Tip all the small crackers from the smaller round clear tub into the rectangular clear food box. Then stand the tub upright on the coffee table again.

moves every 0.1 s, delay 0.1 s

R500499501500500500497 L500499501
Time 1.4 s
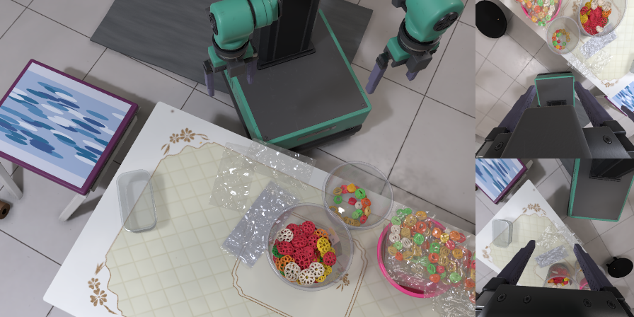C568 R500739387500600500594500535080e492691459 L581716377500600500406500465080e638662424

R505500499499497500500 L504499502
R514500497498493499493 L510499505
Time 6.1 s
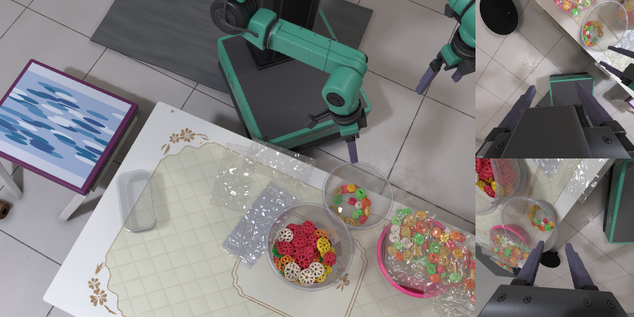C568 R575780365529594479496523597044e503724426 L616742390500600500406500465080e660683450

R499508500e500516499 L499509501e501514499
Re500507500
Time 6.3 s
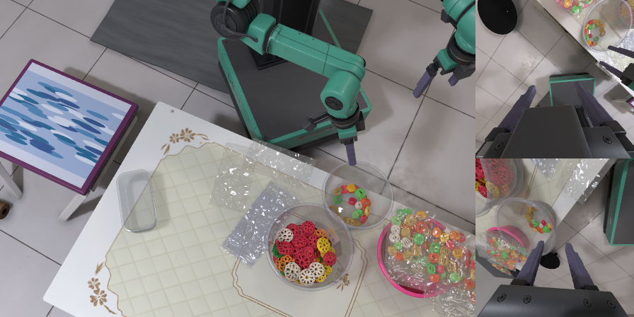C568 R575783365529594479496523597044e503727426 L616746390500600500406500465080e661686450

R500500501 L500499500
R500500501
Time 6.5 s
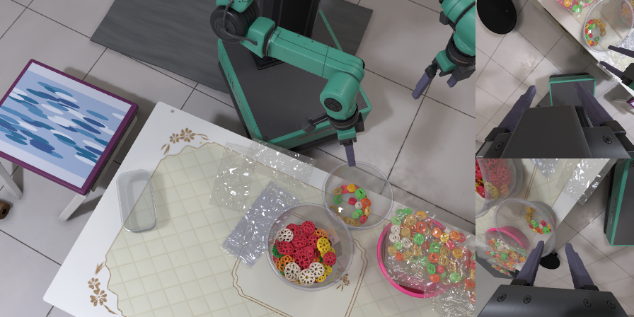C568 R575783365529593479496523597044e503728426 L616746390500600500406500465080e661686449

hold
hold
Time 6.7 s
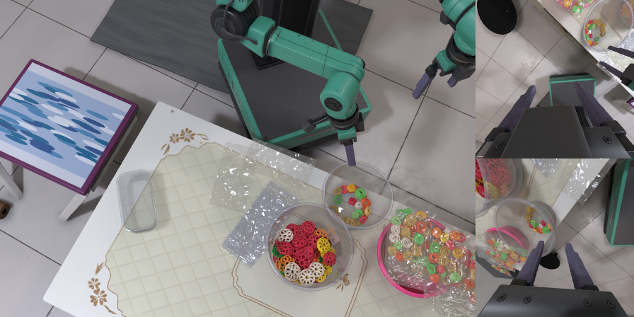C568 R575783365529593479496523597044e503728426 L616746390500600500406500465080e660686449

R503509498
R506518496500500500495
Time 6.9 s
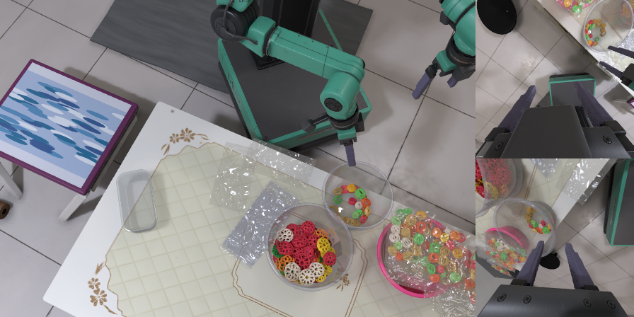C568 R575785364529594479496523597044e503728426 L616746390500600500406500465080e660686449

R509526495
R510529494500500499500
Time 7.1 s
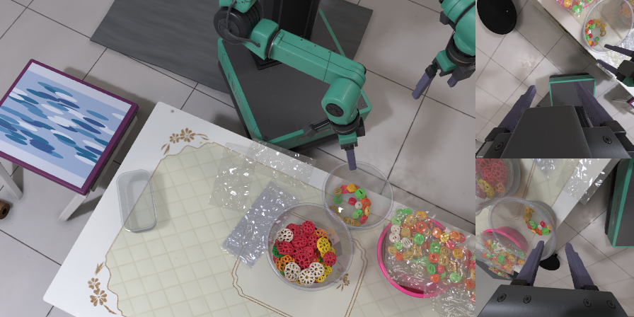C568 R577791363529594480496522597039e506728425 L616746390500600500406500465080e660686449

R509526495500500499495
R507521496
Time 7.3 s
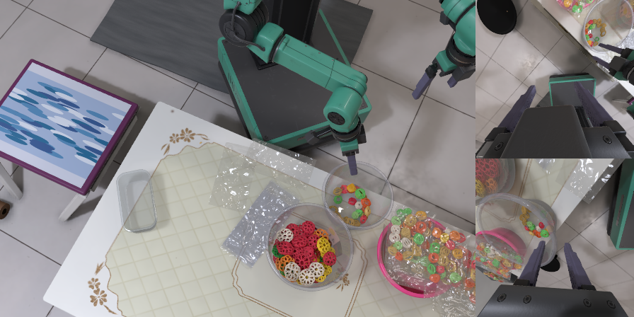C568 R580798361529594480496522597034e509728423 L616746390500600500406500465080e660686449

R504515497500500500495
R503509498
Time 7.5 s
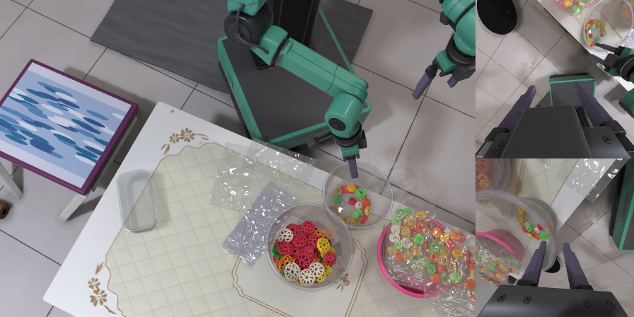C568 R581800361529594480496522597029e511727422 L616746390500600500406500465080e660686449

R501504500500500500495
R500501501
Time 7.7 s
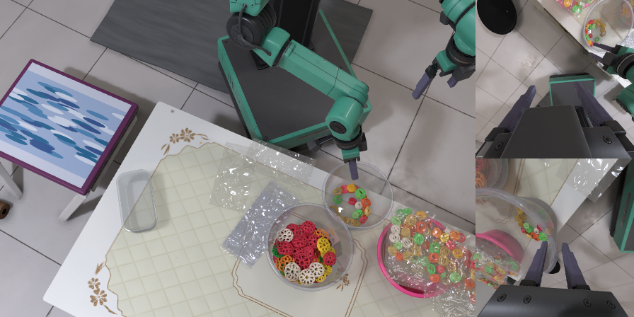C568 R581802360529594480496522598024e512727422 L616746390500600500406500465080e660686449

R500500501500500500495
hold
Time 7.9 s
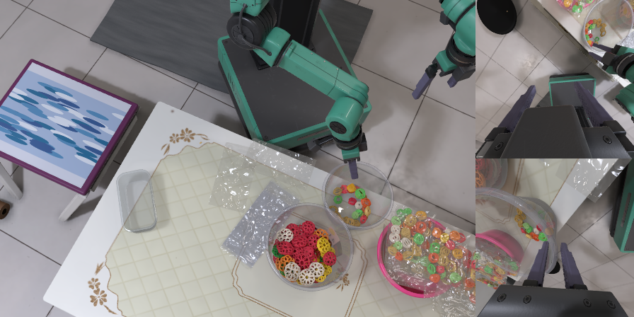C568 R581802361529594480496522598019e512727422 L616746390500600500406500465080e661686449

R500499500499500499495
hold
